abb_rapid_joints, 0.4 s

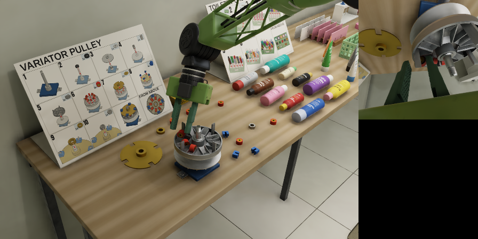R joints 6 50 79 34 68 -128, 969 22 900, -13 53 -84, -97 -23 0, 31. Torso joints 567. Base. Camera 486 640 1495, 50 -64 -58, -79 -62 0
MoveAbsJ [6.5,50.0,78.9,33.7,67.7,-127.5], vmax, fine, tool0;
g_MoveTo 30.6;
Set_torso [567.0];
Set_base [0.0,0.0,0.0];

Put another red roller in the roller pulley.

MoveAbsJ [3.6,46.5,75.8,16.6,63.0,-113.8], vmax, fine, tool0;
g_MoveTo 27.6;
Set_base [-0.1,0.0,0.0];
